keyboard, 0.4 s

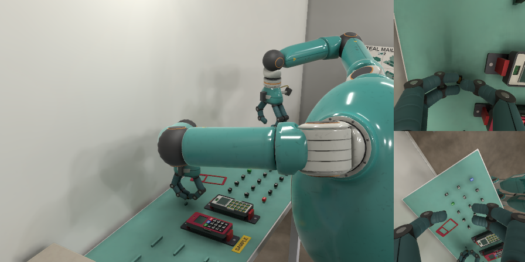R 245 568 1382, -1 100 0, 52 0 -86, 40, tips 0 -29 129, 12 28 130, -12 28 130. L -44 728 1174, 0 100 0, 86 0 -52, 0, tips 0 10 129, 12 -9 131, -12 -6 130. Base. Camera 1555, -1 39 92, 100 2 0

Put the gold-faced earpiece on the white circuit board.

L> d69 r16 s20 q6 x1
